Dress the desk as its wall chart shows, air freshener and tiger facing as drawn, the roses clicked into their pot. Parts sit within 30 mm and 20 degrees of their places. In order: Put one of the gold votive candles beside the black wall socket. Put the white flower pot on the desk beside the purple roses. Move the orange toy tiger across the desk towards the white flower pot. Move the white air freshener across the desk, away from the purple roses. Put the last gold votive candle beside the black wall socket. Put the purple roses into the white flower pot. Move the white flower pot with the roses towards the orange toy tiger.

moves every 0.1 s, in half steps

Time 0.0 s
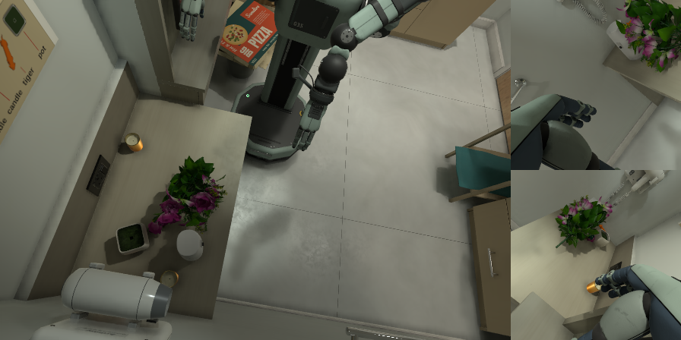C569 R479671428499600500472500404081t513490603i518589604m503589605r489590602e541593460 L560681348501600500527499596081t513510603i518411604m503411605r489410602e616602411

R501498502 L501498502
L501494516501506502500
L503488537502512503500
L504478560503522505500
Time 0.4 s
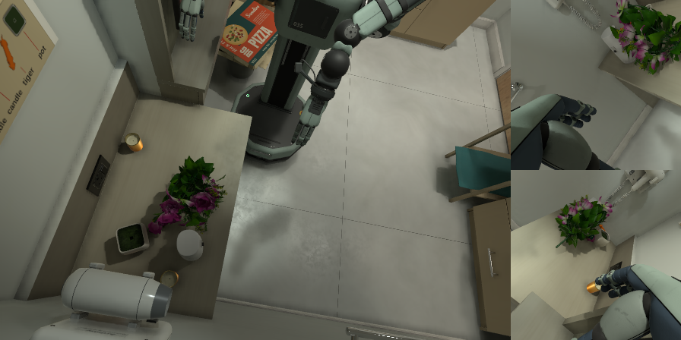C569 R478671427500600500472500404081t513490603i518589604m503589605r489590602e541593461 L560680353499600502533499594081t513510603i518411604m503411605r489410602e619601413

L503472580503530505500
L503468592504534507500
L502468597506534508500e574492518
L501468598506536508500e584508497
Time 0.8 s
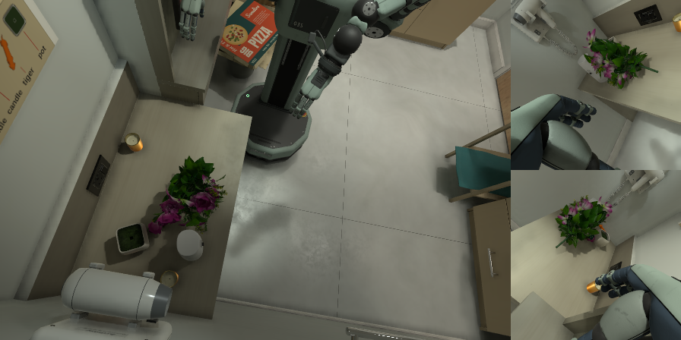C569 R478671428500600500472500404081t513490603i518589604m503589605r489590602e541593460 L560673373494600505556499583081t513510603i518411604m503411605r489410602e633597419

L501466595507536507500e584520482
L503466594507536507500e575528476
L503468594506536508500e564532474
L502470585504532507500e547526481
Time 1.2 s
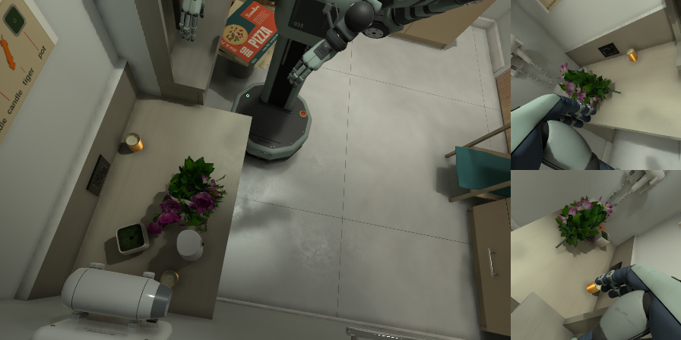C569 R479671427499600500472500404081t513490603i518589604m503589605r489590602e541593460 L560666393491599511576500564081t513510603i518411604m503411605r489410602e650602415

L500474572505526504500e532516493
L501484548504518502500e517508501
L500494522
hold
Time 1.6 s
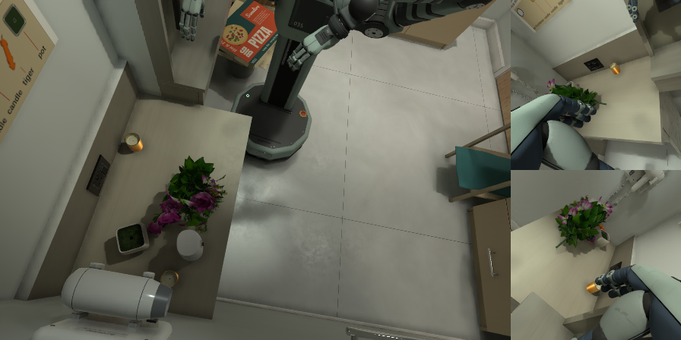C569 R479671428499600500472500404081t513490603i518589604m503589605r489590602e541593460 L560663401490599514583500556081t513510603i518411604m503411605r489410602e655604415

R501500502
hold
B502502500
B508506499
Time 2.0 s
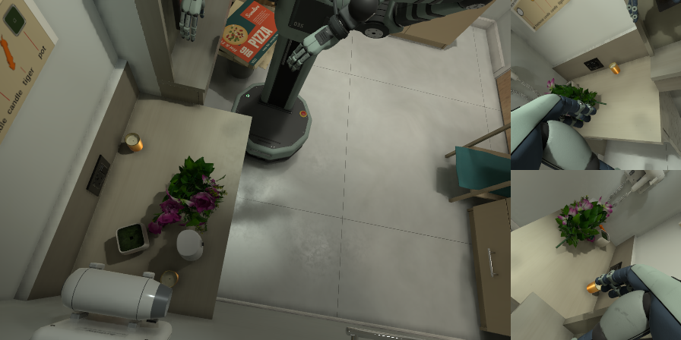C569 R479671427500600500472500404081t513490603i518589604m503589605r489590602e541593460 L560663401491599514583500556081t513510603i518411604m503411605r489410602e655604414

B517513498
B525519498
B532525497
B539530496
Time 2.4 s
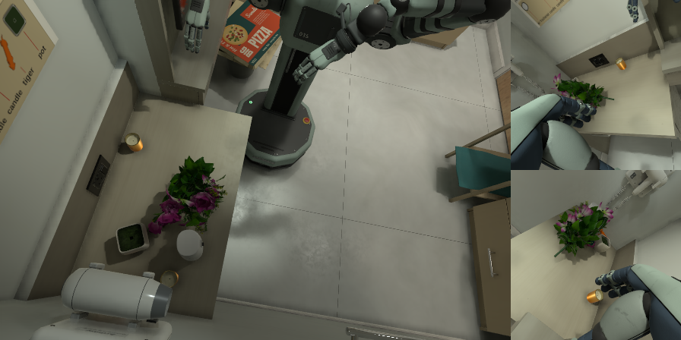C569 R484671414499600500471500404081t513490603i518589604m503589605r489590602e545594449 L565663387491599514583500555081t513510603i518411604m503411605r489410602e659604402

B544534495
B548537495
B551539495
B553541495
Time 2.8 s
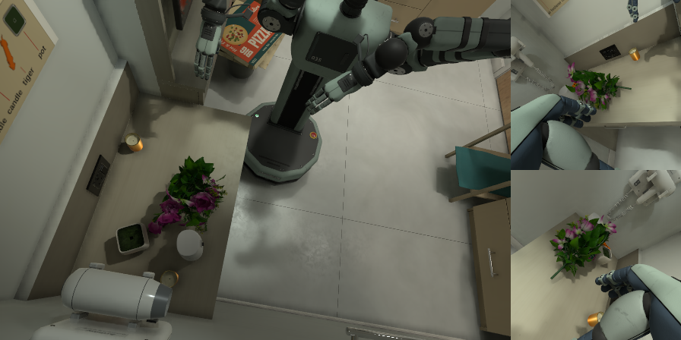C569 R493671390499600500470500405081t513490603i518589604m503589605r489590602e554594425 L573663362491599514584500554081t513510603i518411604m503411605r489410602e667604377

B553541495
B552540495
B550538495
B546535495
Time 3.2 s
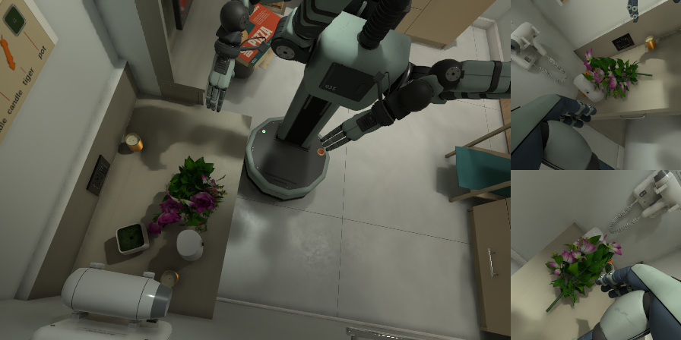C569 R502671365499600500468500405081t513490603i518589604m503589605r489590602e564593399 L582663335491598515585500553081t513510603i518411604m503411605r489410602e676604349

B541532496
B535527497
B529522497
B521516498
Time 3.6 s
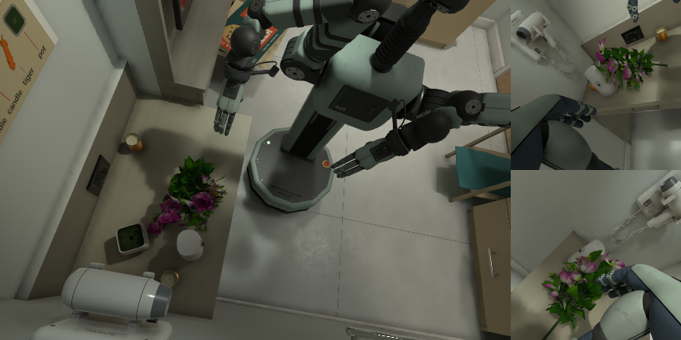C569 R508671349499600500468500405081t513490603i518589604m503589605r489590602e571593381 L588663318491598515585500552081t513510603i518411604m503411605r489410602e682604329

B513510499
hold
B505500499
B512500497
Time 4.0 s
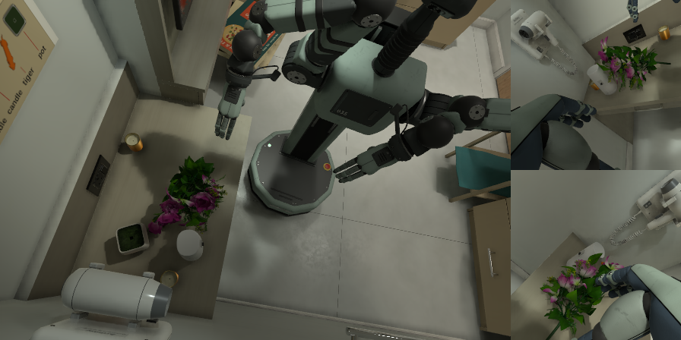C569 R508670347499600499467499406081t513490603i518589604m503589605r489590602e572593376 L588663316491599514586500552081t513510603i518411604m503411605r489410602e683604325

B522501495
B530501494
B538501493
B544501492
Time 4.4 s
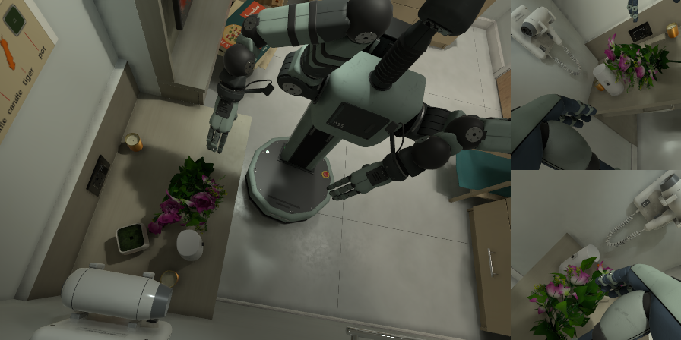C569 R503671334499600500465500406081t513490603i518589604m503589605r489590602e567594365 L582663302491599515587500550081t513510603i518411604m503411605r489410602e678604311

B549501491
L499498503 B553501490
B556501489
B558501489
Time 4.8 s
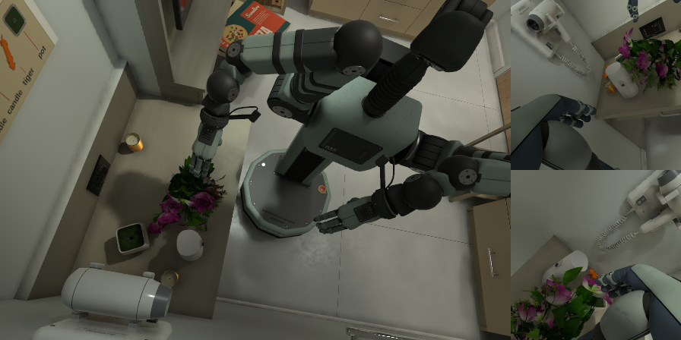C569 R493671316499600500462500407081t513490603i518589604m503589605r489590602e560594344 L571663281492599515588500547081t513510603i518411604m503411605r489410602e668604288

B559501489
B558501489
B555502490
B551502490
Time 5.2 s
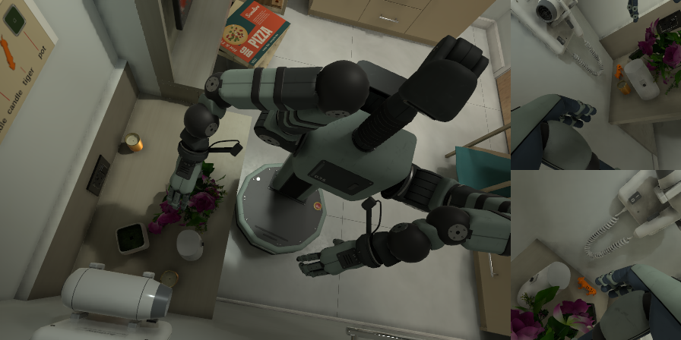C569 R483671295500600500460500409081t513490603i518589604m503589605r489590602e550593322 L560663258493599515590500544081t513510603i518411604m503411605r489410602e657604262

B547501491
B541501492
B534501494
B526500495
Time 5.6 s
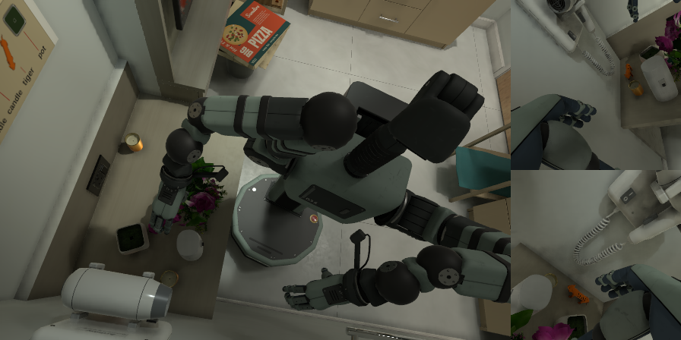C569 R476671282499600500458500409081t513490603i518589604m503589605r489590602e543593307 L552663243493599516591500542081t513510603i518411604m503411605r489410602e648604244

B518500496
B510500498
hold
hold
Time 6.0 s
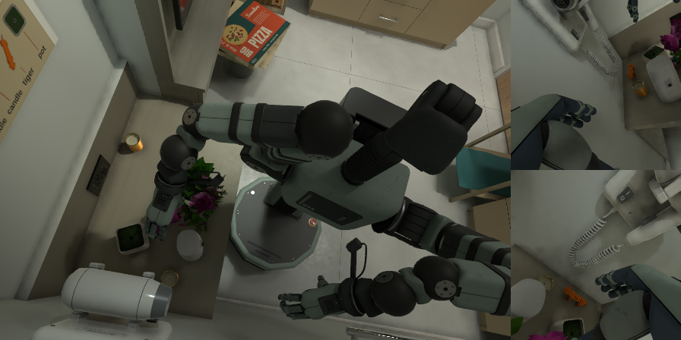C569 R474671280499600500457500410081t513490603i518589604m503589605r489590602e541593302 L550663241493599515591500542081t513510603i518411604m503411605r489410602e646604239

hold
hold
hold
hold
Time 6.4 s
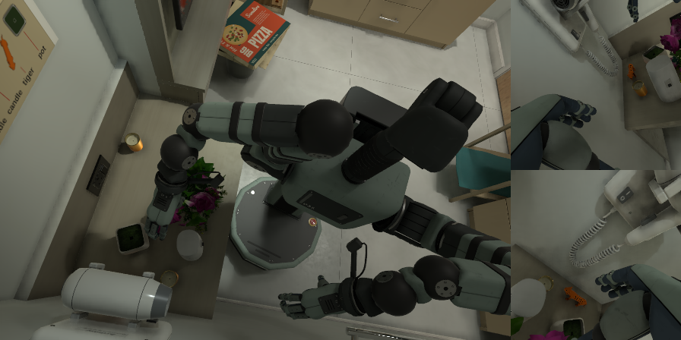C569 R474671280499600500457500410081t513490603i518589604m503589605r489590602e541593302 L550663240493599516591500542081t513510603i518411604m503411605r489410602e646604239

hold
hold
R481504508500504500500t500501501i500498501m500498500r500498500e476502485
R457512514500510500500t500504501i500496501m500495500r500495500e451504470
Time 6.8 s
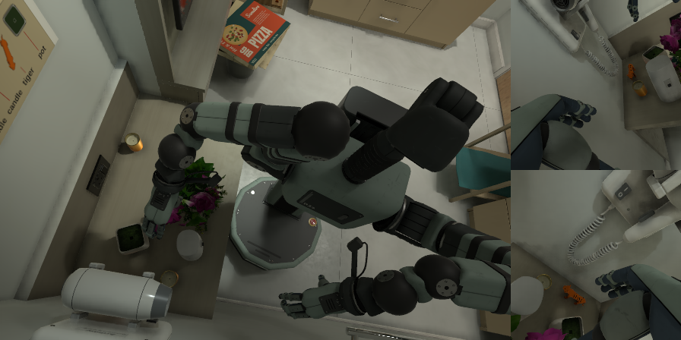C569 R471671281499600500455500411081t513490604i518588605m503589605r489589602e539594301 L550663241493599515591500542081t513510603i518411604m503411605r489410602e646604239

R434518520500514500500t500508502m500498500e426512458
R418522526500518500500t500503501i500499500m500499500r500499500e411520454
R412526535500520500500t500504501i500498500m500499500r500499500e406518474
R412528542498518501500t500499500i500499500m500498500e407512502
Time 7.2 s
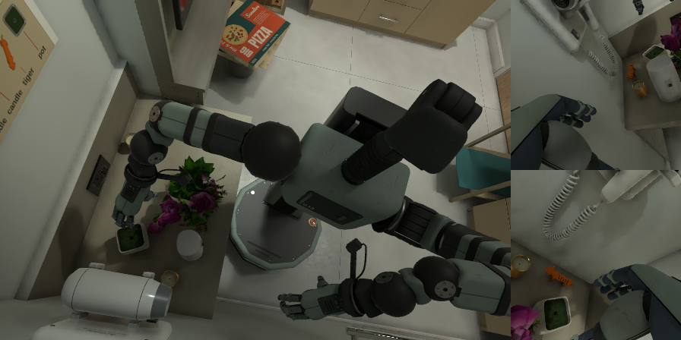C569 R454677286500600500444500417077t513496605i518584605m503586605r490586602e521597293 L550663240493599516591500542081t513510603i518411604m503411605r489410602e646604239

R418530550498516501500r500499500
R424532556500516500500i500501500
R432534564500514500500
R442538572501512502500
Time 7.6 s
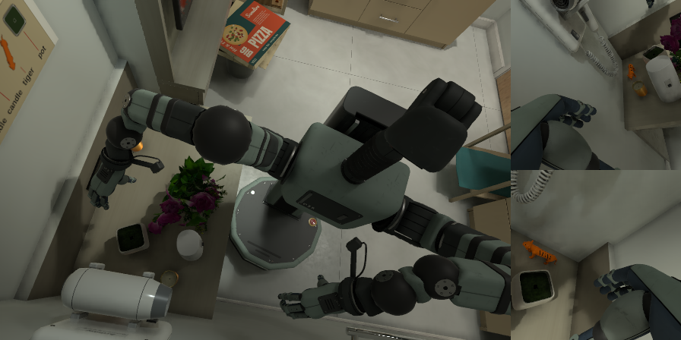C569 R437684299500600500435500424078t513494605i518585605m503585605r490585602e502599300 L550663241493599515591500542081t513510603i518411604m503411605r489410602e646604239

R458540581501510502500
R472540588498508501500
R486540591498506501500
R495540593501504502500e449526553
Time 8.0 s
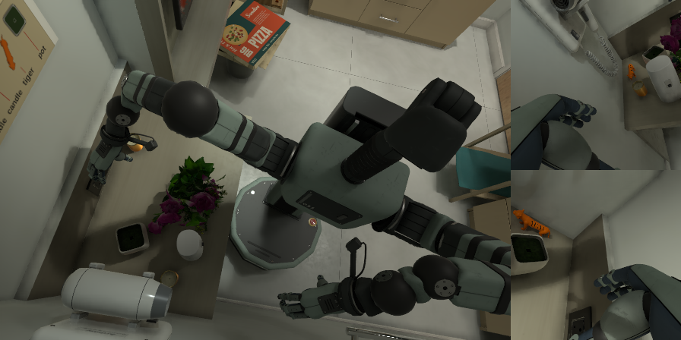C569 R431694318500600500431500428078t513494605i518585605m503585605r490585602e489603312 L550663241493599515591500542081t513510603i518411604m503411605r489410602e646604239

R501544591e443538541
R504546589500502500500e446542548
R503550587500500500500 L502500499
R500552587
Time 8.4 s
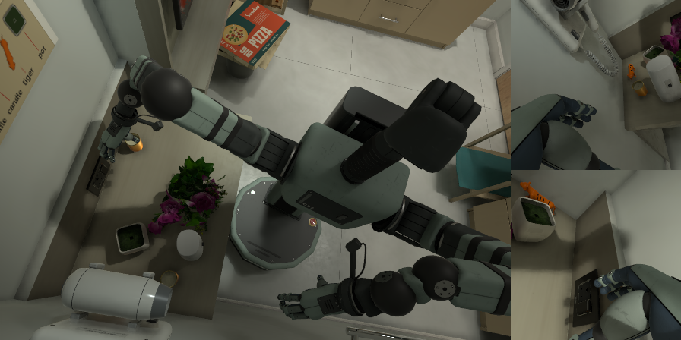C569 R431705338500600500431500428078t513494605i518585605m503585605r490585602e477612324 L550663240493599516591500542081t513510603i518411604m503411605r489410602e646604239

R498556583500496500500
R493560579500494500500
R487562571500494500500
R483558562501494502500e467574551
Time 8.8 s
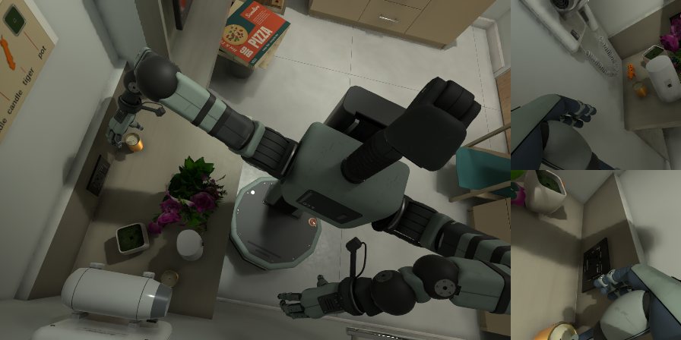C569 R428718354501600500434500425078t513494605i518585605m503585605r490585602e470624341 L550663241493599515591500542081t513510603i518411604m503411605r489410602e646604239

R485548549501494502500e471568536
R488534537
R494516521500498500500
R502504506
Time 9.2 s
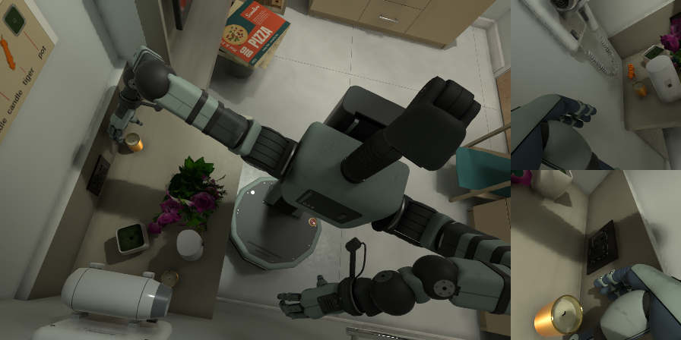C569 R426725361501600500436500423078t513494605i518585605m503585605r490585602e466635347 L550663241493599515591500542081t513510603i518411604m503411605r489410602e646604238

hold
hold
hold
R501498502
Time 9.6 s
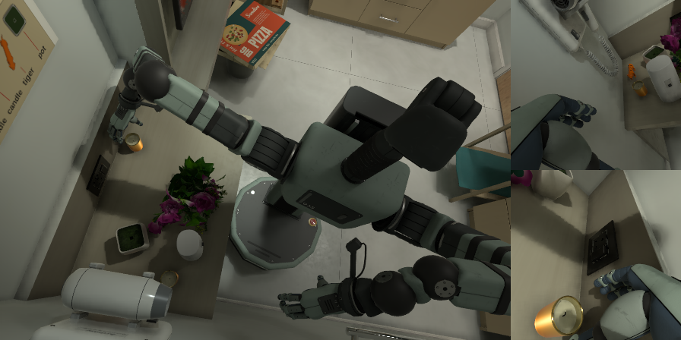C569 R426725360501600500436500423078t513494605i518585605m503585605r490585602e466635347 L550663240493599516591500542081t513510603i518411604m503411605r489410602e646604238

R501506502
R503524501
R503540498499500503500
R503552498e485542503
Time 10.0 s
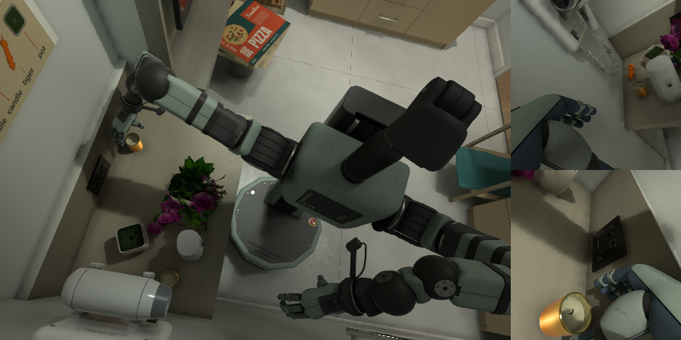C569 R426731360500600500436499423078t513494605i518585605m503585605r490585602e465638348 L550663241493599515591500542081t513510603i518411604m503411605r489410602e646604238

R503552498
R503544501
R503528501
hold
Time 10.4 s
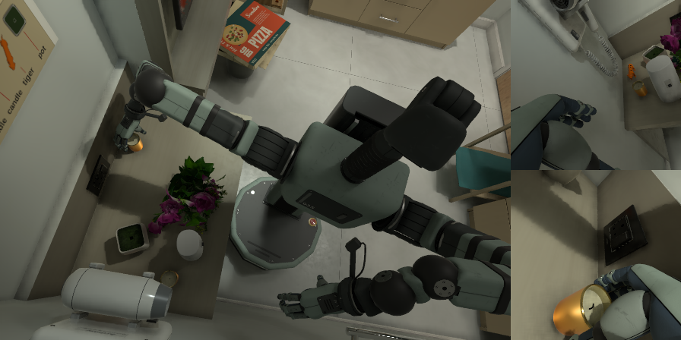C569 R426740360500600500436499423078t513494605i518585605m503585605r490585602e463645350 L550663241493599515591500542081t513510603i518411604m503411605r489410602e646604238

R503500501
hold
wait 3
R504496502
hold
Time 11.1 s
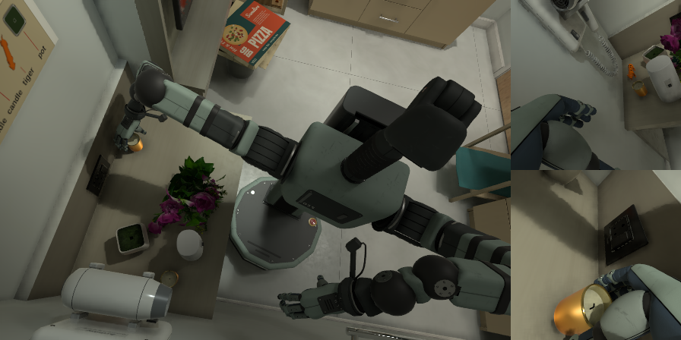C569 R426740360499600500436499423078t513494605i518585605m503585605r490585602e463645350 L550663241493599515591500542081t513510603i518411604m503411605r489410602e646604238

hold
hold
R503500501t500502500i500496500m500497500r500497500
Rt500506500i500493500m500493500r500493500
R503500501t500509500i500490500m500490500r500490500
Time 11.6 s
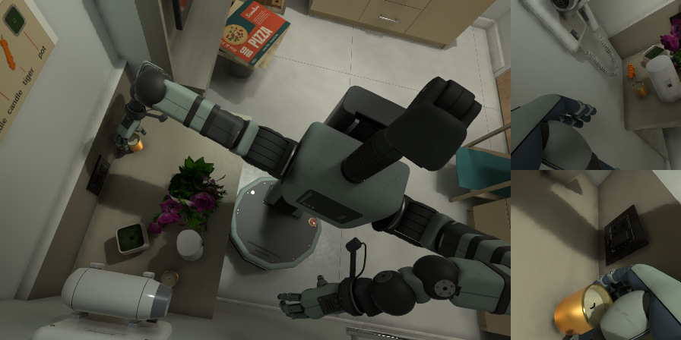C569 R426740360499600500436499423069t513498605i518579605m503580605r490580602e463645350 L550663241493599515591500542081t513510603i518411604m503411605r489410602e646604238

R503500501t500510500i500490500m500489500r500489500
R503502501t500510500i500489500m500489500r500489500
Rt500510500i500489500m500489500r500489500
R501500502t500509500i500501500m500488500r500489500
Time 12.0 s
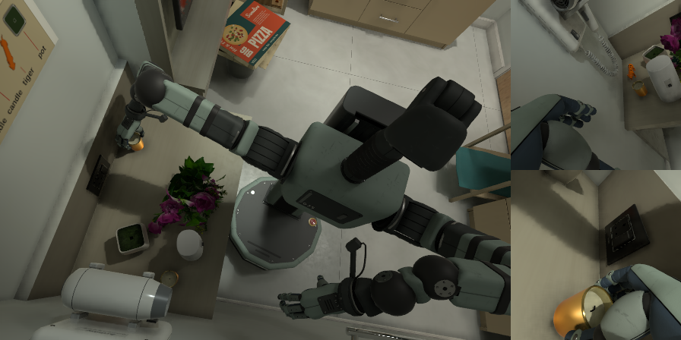C569 R426740360499600500436499423045t513510605i518567606m503567605r490567602e463645350 L550663240493599515591500542081t513510603i518411604m503411605r489410602e646604238

R501500502t500509500m500495500r500495500
Rt500501500i500497500m500500499r500496500
R503496501t500509499i500489499m500498499
R503486501t501517497i500485498m500494498
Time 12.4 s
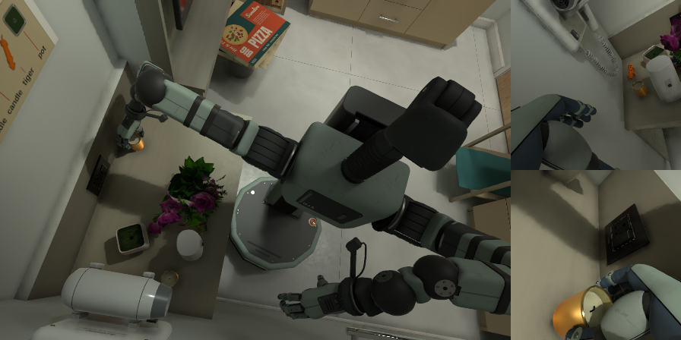C569 R426740360500600500436500423043t513511605i518566605m503567605r490562602e463646350 L550663241493599515591500542081t513510603i518411604m503411605r489410602e646604238

R503472501t501520496i500488498m500493498
R503464501t501522495i499486497m500490498r500499500
R503464501i499486498r500497500
R503476501
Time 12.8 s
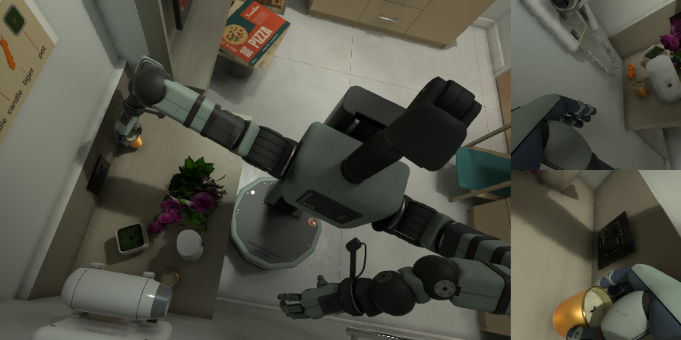C569 R426733360499600500436500423042t513512605i518566605m503566605r490560602e463642348 L550663240493599515591500542081t513510603i518411604m503411605r489410602e646604238

hold
hold
hold
R517484489500492500500
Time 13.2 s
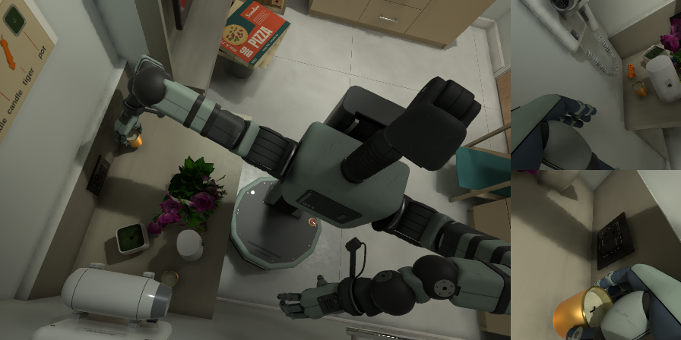C569 R426733360500600500437500423041t513511604i518565605m503566605r490559602e464641348 L550663241493599515591500542081t513510603i518411604m503411605r489410602e646604238

R533472478500486500500
R553470464501480502500
R566474451500474500500e508462473
R559482437498472501500e508464468
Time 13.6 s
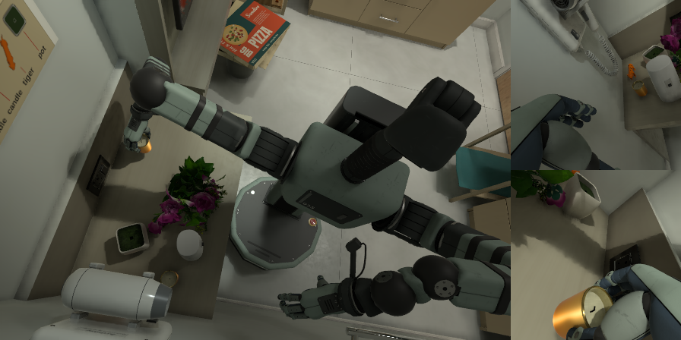C569 R438727351499600500450500413041t513511604i518565605m503566605r490559602e465634342 L550663240493599515591500542081t513510603i518411604m503411605r489410602e646604238

R537492425498470501500e504474463
R485506435500468500500
R439518452499470498500
R423530467499472498500
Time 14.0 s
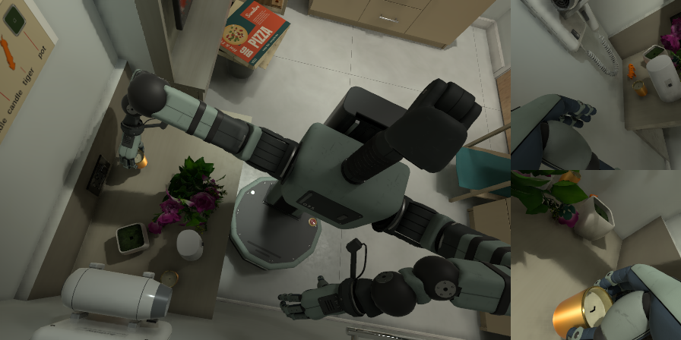C569 R432730338499600499471499404041t513512604i518565605m503566605r490559602e464633337 L550663240493599516591500542081t513510603i518411604m503411605r489410602e645604239

R429536480500474500500
R453536488499482503500
R478534493499490503500
R493526497
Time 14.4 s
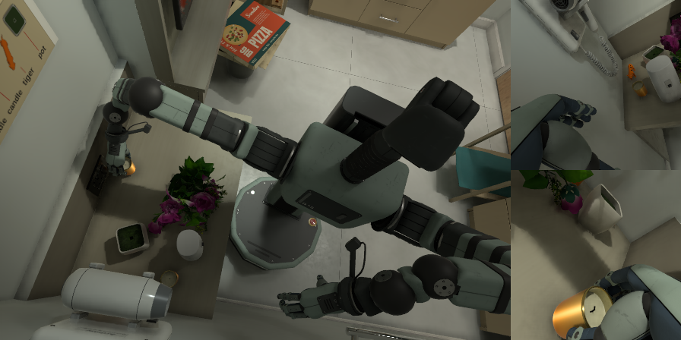C569 R422739335499600499483499401041t513512604i518565605m503566605r490559602e461643342 L550663241493599515591500542081t513510603i518411604m503411605r489410602e646604239

R500518500500498500500
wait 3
Rt500516498i499490499m501493499
Rt500506500i500496500m500498500
R503496501t500499500i500501500m500501500r500501500
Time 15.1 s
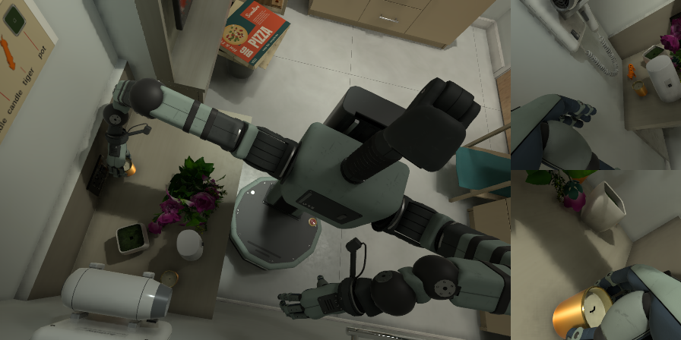C569 R422740335499600499484499401043t513510605i518566606m503566605r490559602e461645343 L550663240493599515591500542081t513510603i518411604m503411605r489410602e646604239

hold
R503496501i500501500m500501500r500502500
R503492501t500499500i500501500m500501500r500502500
R503474501t500498500i500503500m500503500r500504500
R503454498t500494500i500507500m500507500r500508500
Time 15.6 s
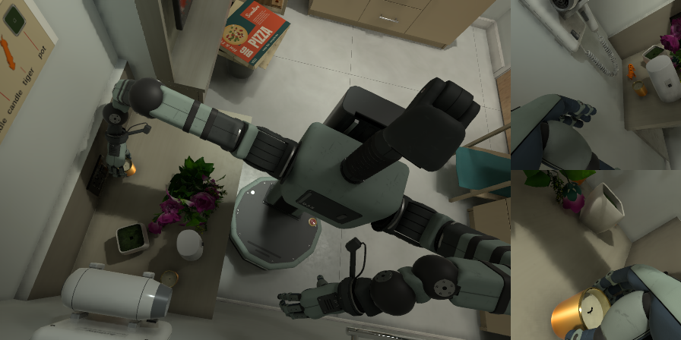C569 R422738335499600499484499401047t513509605i518568606m502568605r490562602e461644342 L550663241493599515591500542081t513510603i518411604m503411605r489410602e646604239

R506442484t500492500i500509500m501509500r500514500
R513440465500496500500r500513500
R520448441500488500500r500510500
R526460420500482500500
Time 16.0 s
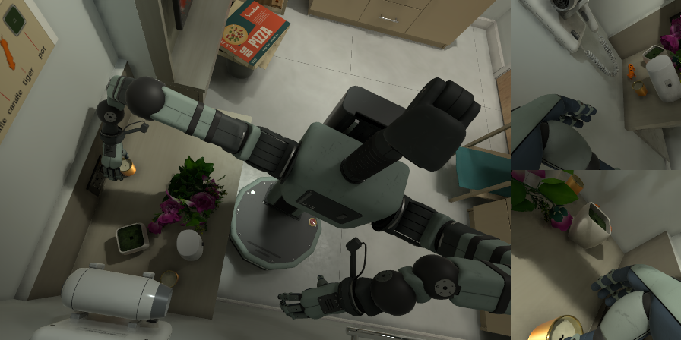C569 R425726327499600499488499401063t513501605i518577606m503577605r489576603e463634335 L550663241493599515591500542081t513510603i518411604m503411605r489410602e646604239

R531472410500478500500
R533478408500478500500
R531482407500478500500
R531486407500476500500
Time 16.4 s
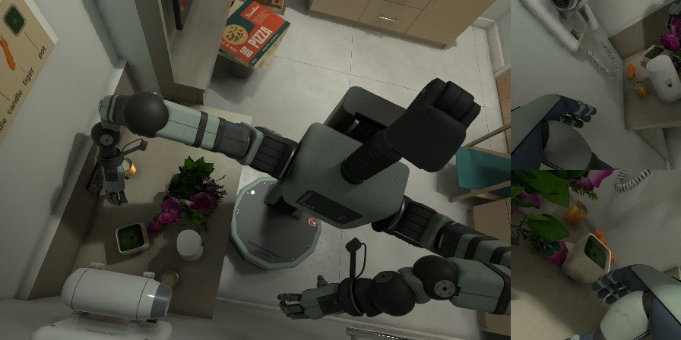C569 R431721307499600500504500400064t513500605i518577606m503577605r489578603e466626321 L550663240493599515591500542081t513510603i518411604m503411605r489410602e646604239

R530488405500476500500
R529488406500478500500
R525488411502478499500
R522488418499480498500
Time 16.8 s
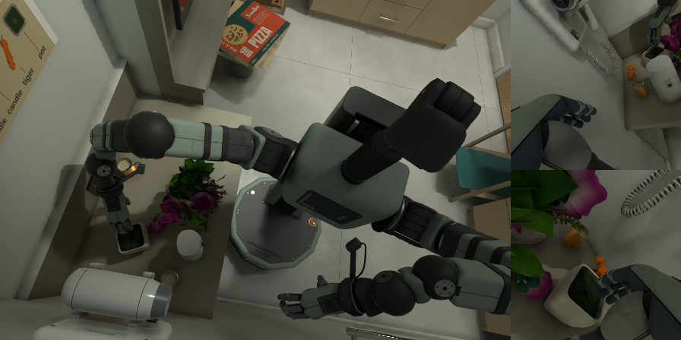C569 R437719287499600500522500402064t513500605i518577606m503577605r489578603e470624308 L550663240493599515591500542081t513510603i518411604m503411605r489410602e646604239

R519490435500484500500
R515492454500490500500
R509494477500494500500
R506496494
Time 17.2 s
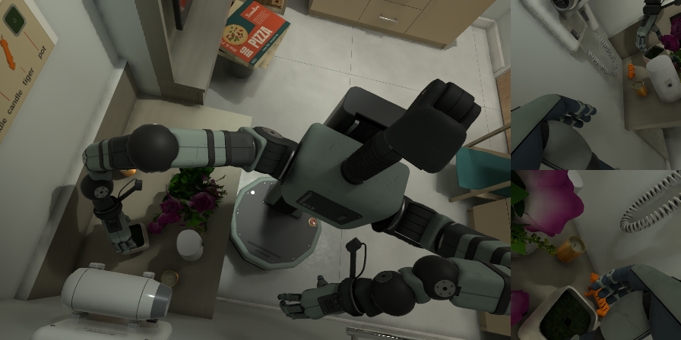C569 R439718276500600501530501405064t513500605i518577606m503577605r489578603e472623303 L550663240493599515591500542081t513510603i518411604m503411605r489410602e646604239

R503498501
hold
hold
Rt500497499i500506498m500503499
Rt500486497i500517494m500512497r500506498
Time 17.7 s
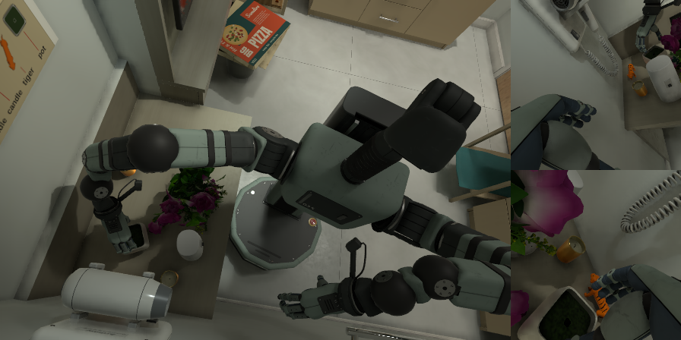C569 R439718276500600500530500405067t513499604i518580605m503579605r489578603e472623303 L550663240493599515591500542081t513510603i518411604m503411605r489410602e646604239

Rt498476492i500526489m500522493r500517495
Rt499474488i500526487m500528488r500523492
Rt500480487i500518489r500524489
Rt501490491
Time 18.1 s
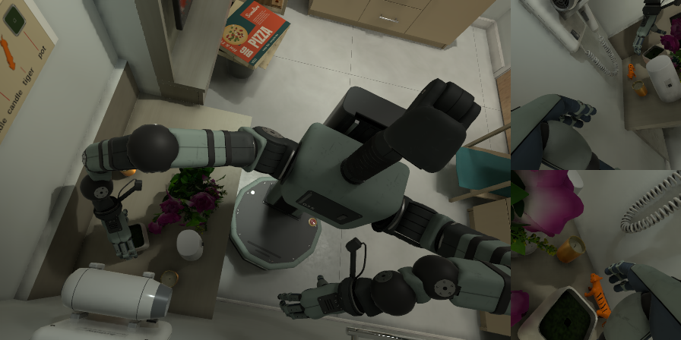C569 R439718276500600500530500405081t512472593i518608592m503607594r489603593e472623303 L550663241493599515591500542081t513510603i518411604m503411605r489410602e646604239

Rt501495495m500506496r500510494
Rt500498498r500506496
R503500501t500501501i500498502m500498502r500498501
R499512498498502501500t500505504i500494505m500495504r500494504
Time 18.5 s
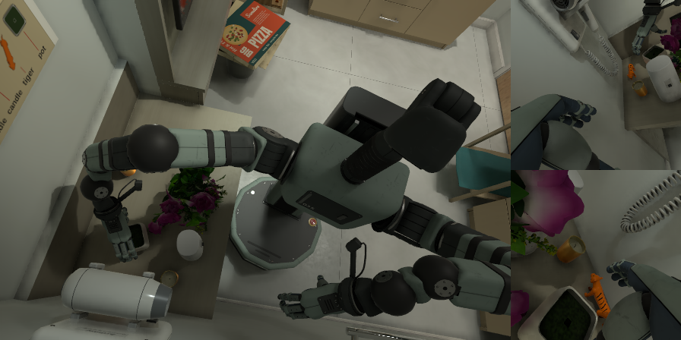C569 R439718276500600500530500405081t512470590i518609591m503609593r489608590e472623303 L550663241493599515591500542081t513510603i518411604m503411605r489410602e646604239

R493528497t500508506i500491507m500494504r500495504
R496540498t500509507i500494504m500494504r500496504
R500546500t500502502i500495504m500495504r500496503
R503542501i500497502m500496503r500496503
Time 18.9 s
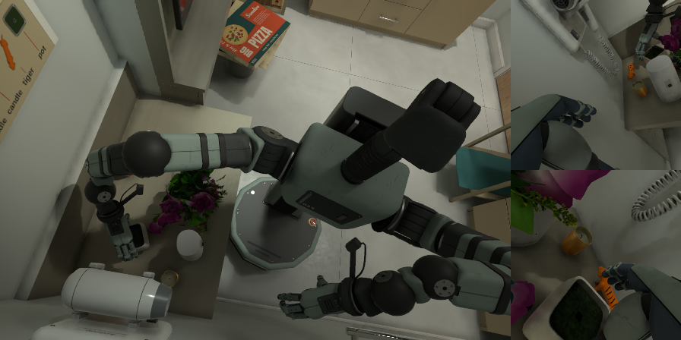C569 R438728275500600500529500404081t513477596i518601597m503602598r489602595e468629302 L550663240493599515591500542081t513510603i518411604m503411605r489410602e646604239

R503534501t500499499m500497502r500497502
R503518501t500502501
Rt500502501i500499501
Rt500506503i500495502m500497501
